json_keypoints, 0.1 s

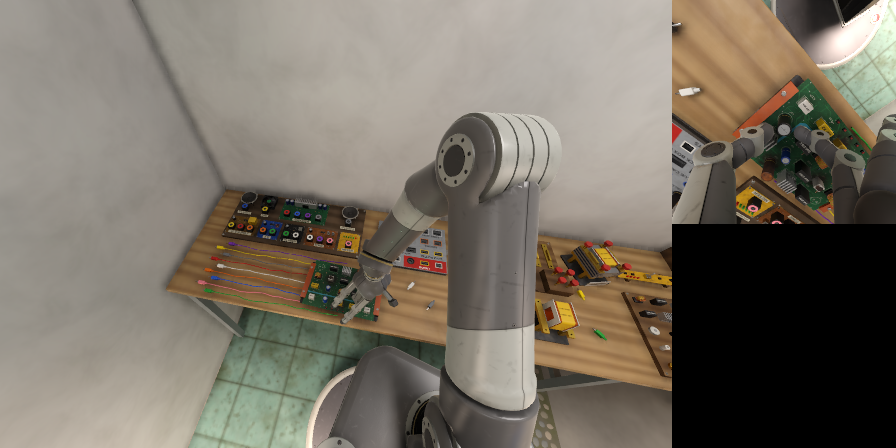R 359 233 72, 4 -2 -100, -84 54 -5, 27, tips 0 -26 176, 30 124 157, 0 24 178, -30 124 157. Base. Head 26 53. Camera 7 190 929, 53 26 -80, 44 -90 0
{"arm": {"points": [353.8, 235.7, 192.0, 378.6, 220.3, 73.2, 339.1, 245.5, 71.0], "thumb": [0.0, -26.2, 175.9], "index": [30.3, 124.4, 157.3], "middle": [0.0, 24.0, 177.5], "ring": [-30.3, 124.4, 157.0]}, "base": [0.0, 0.0, 0.000], "head": [0.457, 0.934]}

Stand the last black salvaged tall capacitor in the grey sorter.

{"arm": {"points": [353.1, 235.5, 182.6, 378.5, 220.1, 64.0, 338.7, 245.5, 61.6], "thumb": [0.0, -26.1, 175.5], "index": [30.3, 124.6, 157.2], "middle": [0.0, 24.2, 177.3], "ring": [-30.3, 124.3, 157.2]}, "base": [-0.2, 0.0, 0.000], "head": [0.454, 0.934]}
